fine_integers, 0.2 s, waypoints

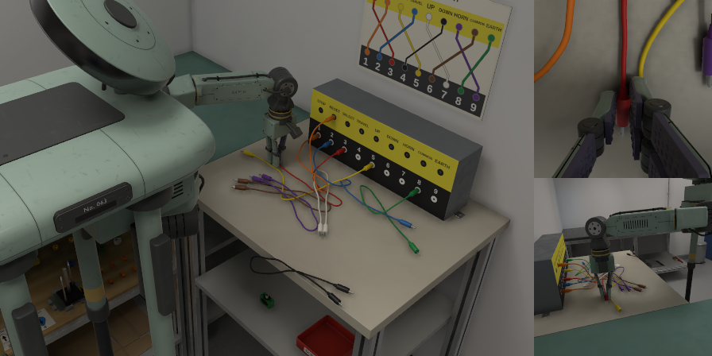R 745 208 22, 0 3 -100, -100 6 0, 11. Base. Camera -312 -833 997, 57 58 -58, 73 -68 3
74507,20795,2249,-21347,22706,343,1131,0,0,0

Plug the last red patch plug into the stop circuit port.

74508,20795,5549,-20123,23784,323,0,0,-1,0
